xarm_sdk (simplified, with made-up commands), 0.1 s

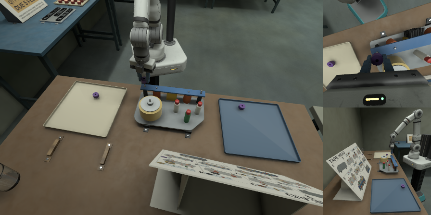R 369 -114 157, 0 0 -100, 55 84 0, 31. Base. Camera 980 -186 721, -59 16 -79, 24 97 2
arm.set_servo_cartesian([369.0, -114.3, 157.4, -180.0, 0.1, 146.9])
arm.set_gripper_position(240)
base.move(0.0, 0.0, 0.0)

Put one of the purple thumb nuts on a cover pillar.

arm.set_servo_cartesian([370.0, -114.3, 152.7, -180.0, 0.1, 146.9])
arm.set_gripper_position(0)
base.move(-0.2, 0.0, 0.0)
